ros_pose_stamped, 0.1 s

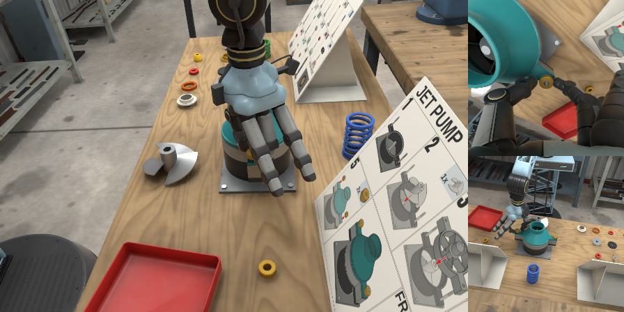R 826 -173 120, -1 0 -100, 41 -91 0, 28, tips 0 -29 176, 30 124 158, 0 23 178, -30 119 162. Base. Camera 775 -712 536, 2 78 -62, 99 -10 -9
pose: {position: {x: 0.8264, y: -0.1731, z: 0.1200}, orientation: {x: -0.977, y: -0.211, z: 0.002, w: 0.002}}
gripper: {position: 0.0282}
thumb: {thumb_x: 0.0000, thumb_y: -0.0289, thumb_z: 0.1761}
index: {index_x: 0.0303, index_y: 0.1237, index_z: 0.1580}
middle: {middle_x: 0.0000, middle_y: 0.0226, middle_z: 0.1778}
ring: {ring_x: -0.0303, ring_y: 0.1186, ring_z: 0.1623}
base: {forward: 0.0000, left: 0.0000, turn_left: 0.000}

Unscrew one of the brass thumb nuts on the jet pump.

pose: {position: {x: 0.8284, y: -0.1732, z: 0.1201}, orientation: {x: -0.922, y: -0.388, z: 0.003, w: 0.002}}
gripper: {position: 0.0055}
thumb: {thumb_x: 0.0000, thumb_y: -0.0052, thumb_z: 0.1674}
index: {index_x: 0.0303, index_y: 0.1155, index_z: 0.1645}
middle: {middle_x: 0.0000, middle_y: -0.0100, middle_z: 0.1633}
ring: {ring_x: -0.0303, ring_y: 0.1157, ring_z: 0.1646}
base: {forward: -0.0001, left: 0.0000, turn_left: 0.000}
